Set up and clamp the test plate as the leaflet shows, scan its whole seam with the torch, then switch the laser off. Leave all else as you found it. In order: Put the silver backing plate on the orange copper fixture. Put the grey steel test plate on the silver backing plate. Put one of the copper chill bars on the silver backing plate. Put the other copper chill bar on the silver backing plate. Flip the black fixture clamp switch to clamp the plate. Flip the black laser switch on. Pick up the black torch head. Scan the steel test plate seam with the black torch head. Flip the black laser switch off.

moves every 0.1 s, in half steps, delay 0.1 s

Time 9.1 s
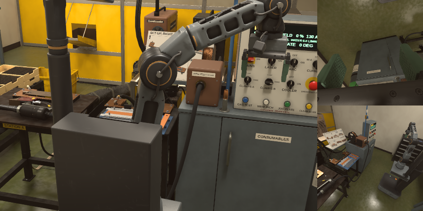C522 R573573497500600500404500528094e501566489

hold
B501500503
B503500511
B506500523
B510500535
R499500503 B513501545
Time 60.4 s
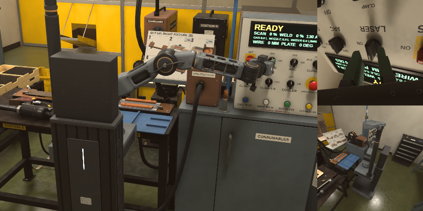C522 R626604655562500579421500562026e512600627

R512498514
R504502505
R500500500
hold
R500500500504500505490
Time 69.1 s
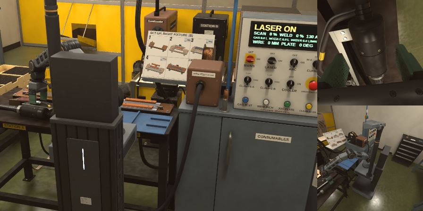C522 R340690731496599489467488406083e397606684

R494556496
R497554495
R499550494
R499542494
R498524496
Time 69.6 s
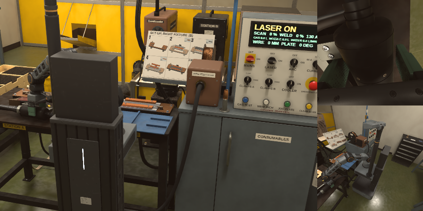C522 R338706730496599489467488406083e393615686

hold
hold
R500498500500500500472
hold
hold
hold
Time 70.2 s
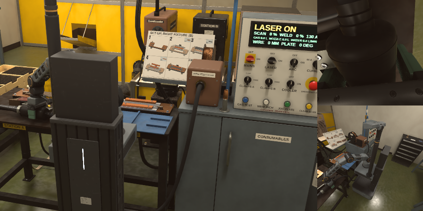C522 R337709730496599489467488406083e393617686

hold
R502500499
hold
hold
R521486492497498495500
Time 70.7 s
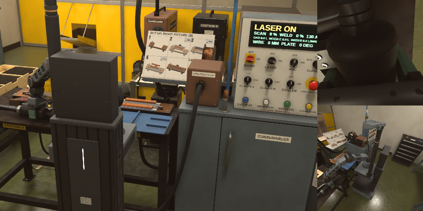C522 R337709730496599489467488406072e393617686

R543470483492498488500
R560448477488498484500
R567432478487498482500
R572416483488498479500
R572416487489496478500
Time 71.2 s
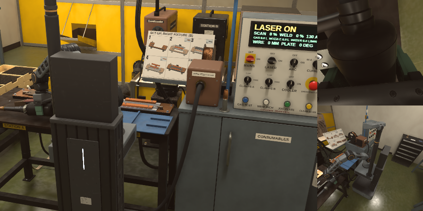C522 R351700725510597480469484406072e397608685

R572420493489492478500
R574426497489490477500
R574424501489488477500
R573420504489488474500
R569418508490486471500
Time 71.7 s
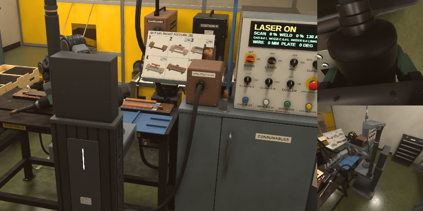C522 R371683723532590470474478406072e404598683

R566416512492482470500
R560414513494478470500
R553410516496476469500
R542412517500474469500
R533414517505470469500
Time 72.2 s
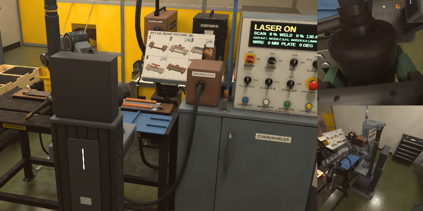C522 R388664725561574471486475404072e408593682

R530410516507468474500
R532404515507468479500
R542396517505472484500
R555390517501476488500
R569388522502478490500
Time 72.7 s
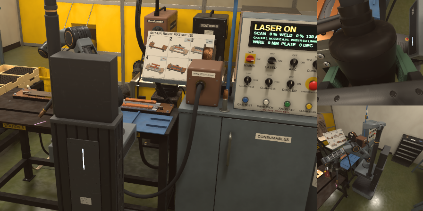C522 R399643729579560490507476403072e412586675

R578394522504482489500
R587408528511482486500
R596420533518480482500
R603432536522478482500
R606442539524474481500
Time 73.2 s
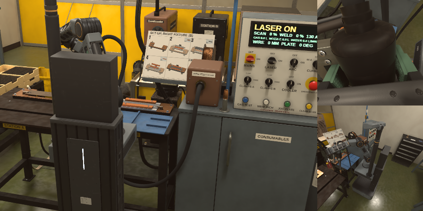C522 R423622736586551507521479405072e425575667

R607450541526474480500
R609456540527474482500
R609460540527472482500
R608462538527472482500
R608464538525472483500
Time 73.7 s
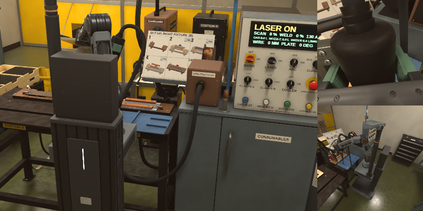C522 R453614747588531536540494408072e438569657

R610464537522472482500
R611466535522470482500
R610470533522470485500
R611476530518472487500
R610484528514472487500
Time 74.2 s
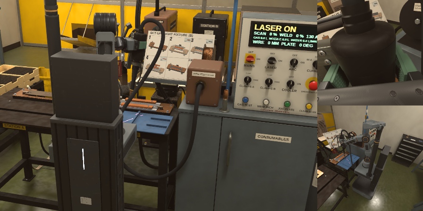C522 R484609757579509561561503421072e446567651

R606500526508474489500
R600514522505476491500
R579518515502480495500
R554512509501486497500
R526496503
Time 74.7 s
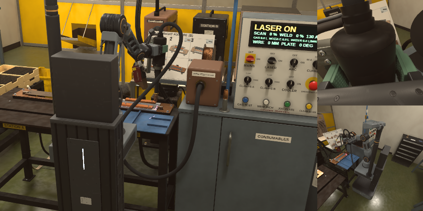C522 R509616763565502576576499435072e454569657

hold
R500482500
hold
hold
R496488500509498496500
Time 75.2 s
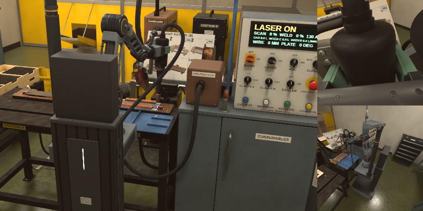C522 R511616763564502577577499436072e455569659

R487498497513500491500
R477502503512498492500
R468496511507494496500
R464486518504490500500
R464484522504488500500
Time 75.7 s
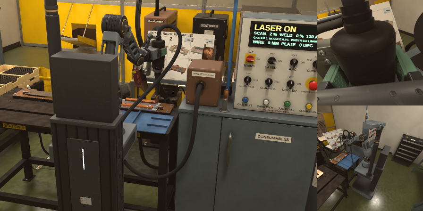C522 R505619765563495577577499436072e455570661

R466484526506490499500
R467484528506490499500
R465484528504490500500
R466484526504490500500
R465484524506488499500
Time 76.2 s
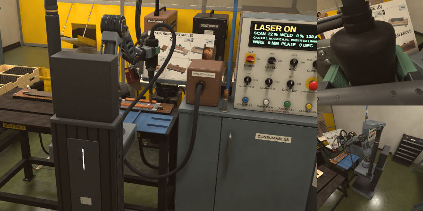C522 R496619771557496582582499443072e453571664

R461484521506488499500
R460484518504490500500
R459484516504488498500
R460484513504488500500
R460486513506488499500
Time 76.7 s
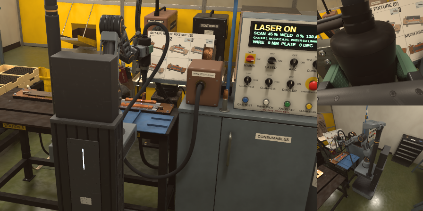C522 R485619776550496587587499450072e451571665

R459484511506490499500
R457484508504490500500
R457484503504488500500
R456484502504488500500
R457486499504490500500
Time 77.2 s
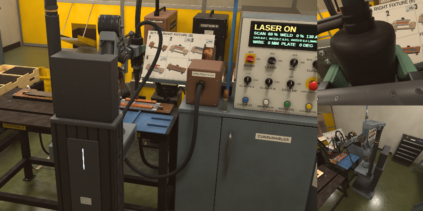C522 R474619778542496591591499458072e449571665

R456484497507490501500
R458484496507490501500
R457484499504490500500
R458484501504488500500
R455484504507488501500
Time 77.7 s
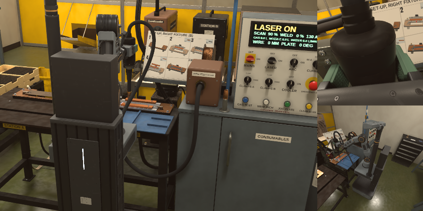C522 R462619778535497594594498465072e447570663

R465478506507492501500
R478468506504494500500
R490464503
hold
hold
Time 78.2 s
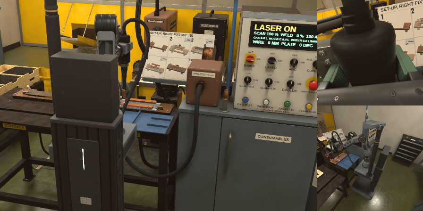C522 R456616779530496595595499470072e445570662

hold
hold
hold
R494466496505500502500
R484446490504506505500
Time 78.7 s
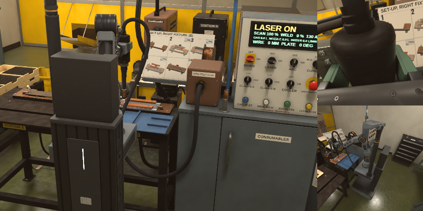C522 R456615779531496595595499469072e445570662

R459440476504518507500
R437456462501530511500
R423476453495534512500
R424486450489534514500
R431496449486534513500
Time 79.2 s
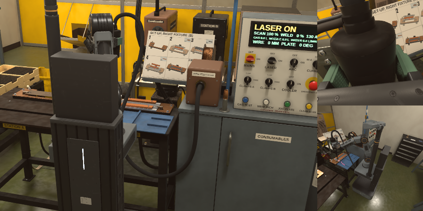C522 R442608769554505584584503446072e441568656

R432502453486534512500
R432508453481532512500
R433508450482532513500
R434510448482532513500
R434514448479532512500
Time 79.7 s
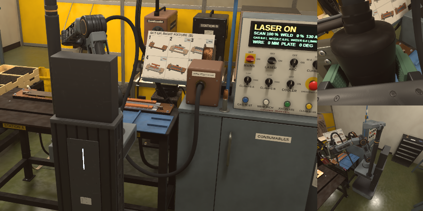C522 R424611756577528558561497421072e432571660

R432520449479532512500
R431524447479532512500
R430532448478532515500
R428542449481530516500
R431558454487530515500
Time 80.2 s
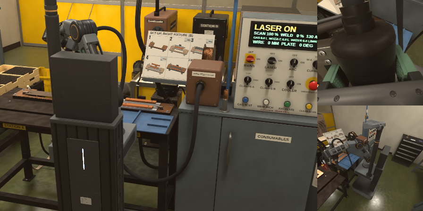C522 R406620741584549522535482408072e420577668

R434570461491528513500
R446576471498522510500
R455576477505518506500
R463574480506520508500
R469574482504522512500
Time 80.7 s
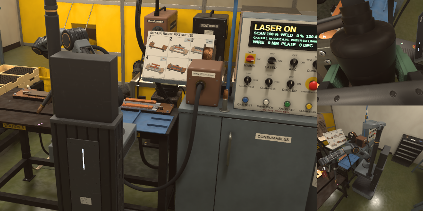C522 R391641733582557500513481403072e408588675

R474570484500524518500
R479564484498528523500
R476560483501528529500
R471558483503526530500
R463560483506524530500
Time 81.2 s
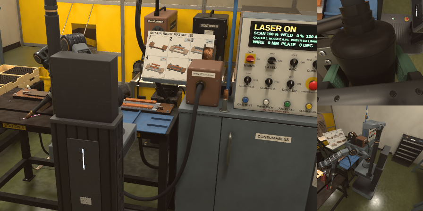C522 R384661729567571479491480402072e405596681

R456560484509522531500
R448558485511520532500
R444552485512516530500
R439550490512514525500
R438548492511512523500
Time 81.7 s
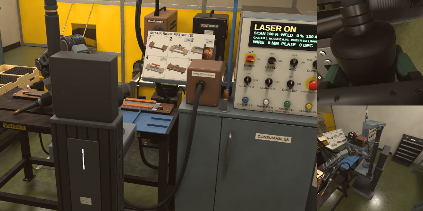C522 R371679725540588476477484404072e404598682

R437548495511510522500
R439546499510508520500
R439546503509506518500
R439544508509506518500
R446538509507504514500
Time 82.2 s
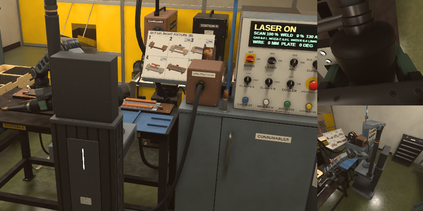C522 R354695725519597485470491405072e398603683

R456530510506502513500
R459524511507500514500
R460520513506500513500
R462518514505500511500
R470514511504498512500
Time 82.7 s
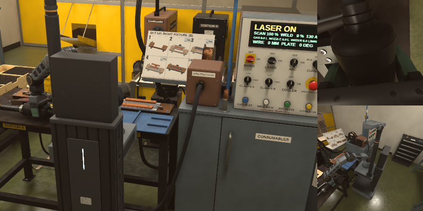C522 R342705729507600493467496406072e393612684

R482506504
hold
hold
hold
R500504500498498501510
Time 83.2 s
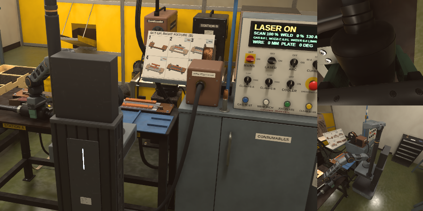C522 R339707730503600495468496405072e392615685

hold
hold
hold
hold
hold
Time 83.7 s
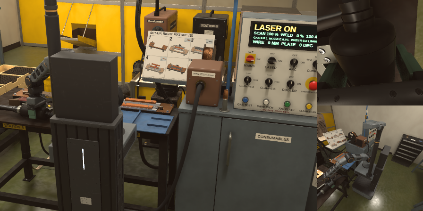C522 R338708730502600495468496405082e392616685

R502496499
R500476500
R501452502
R507432501498502501500
R521422501497508504500
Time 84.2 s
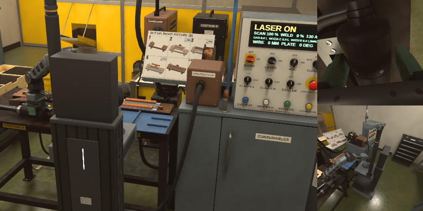C522 R338701730502600494468495405082e393613684

R554424496493518508500
R586434489488526512460
R607440481487532515460
R614444477487536515460
R616446478490538516460
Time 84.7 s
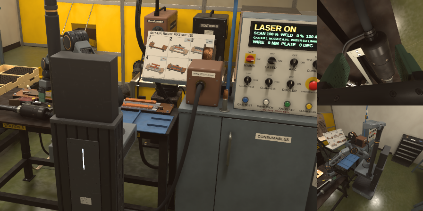C522 R358682727489599487450484415075e408592680

R616448478493540517460
R617448476493540517465
R617450476495540516500
R617450476497540517500
R616450474497540517500
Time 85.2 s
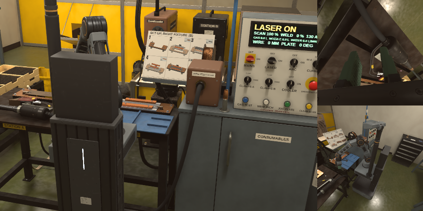C522 R390668721468594490426469440030e432573666

R616450472498542519500
R617452471500544518500
R617454471502544517500
R617454471502544517500
R618454469504546518500
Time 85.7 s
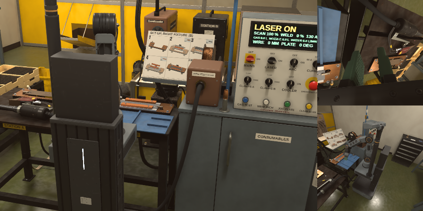C522 R421655713451587508415454472027e447566641

R618456469505546520500
R619456466507548519500
R619456466508550516500
R618456464508550516500
R620458463509550518500
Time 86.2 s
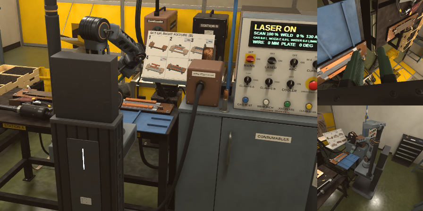C522 R453642704446575537420440506027e439567623

R621458461511550517500
R620458459512550516500
R622458458513550518500
R623460455514550520500
R624460452515548517500
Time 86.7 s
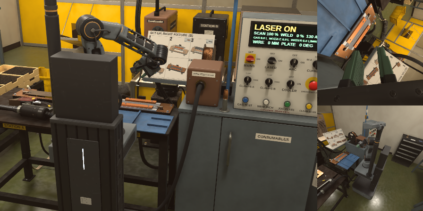C522 R486631692459560568442425531027e433567630

R624462452517546516500
R624464452517544516500
R626464452519544515500
R627466451518542514500
R628468453519540511500
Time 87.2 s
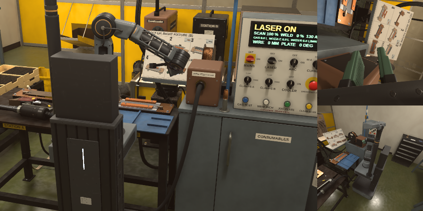C522 R519620679484543589469412537027e447565636

R629472454519538511500
R629474454518536509500
R631476453517536507500
R633478453519536506500
R633480453519536506500
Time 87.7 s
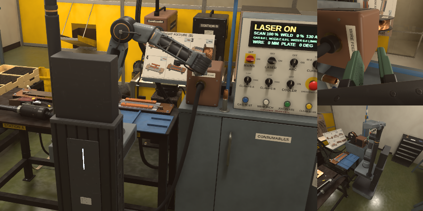C522 R553612666512527595488405529027e468568633

R633482453518534505500
R631484453517534503500
R628484453519534502500
R626486453519534502500
R625488454518532500500
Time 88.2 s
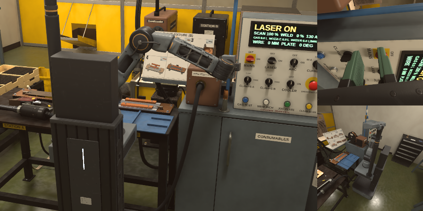C522 R588607654540512591499401514027e487577627

R624488457517532498500
R619488466516530497500
R603492496513524498500
R584496526508516498500
R565498546
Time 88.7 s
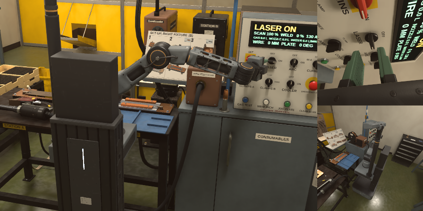C522 R618604647560501580500400501027e505592624

R550500551
R536502547
R526502534
R515502517
hold
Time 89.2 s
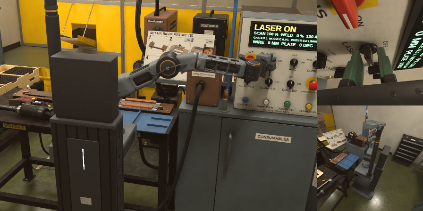C522 R629603658562500579499400500027e514603628

hold
hold
R500500500472500465489
R500500500445500429500
R500500500434500416500
R500500500434500416500
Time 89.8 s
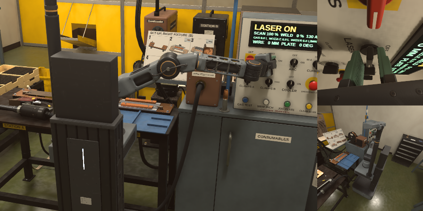C522 R629603658562499579473406520023e514604629

R500500500434500416500
R500500500433500417500
R500500500432500415500
R500502500439500421500
R501502502463500451500
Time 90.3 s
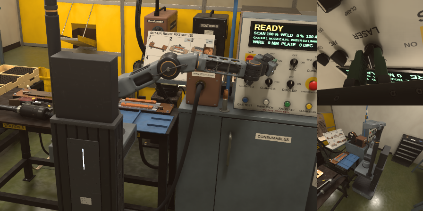C522 R629603658562500579423479560016e514604628

R501500502485502483500
hold
R500500500500500500500
hold
hold
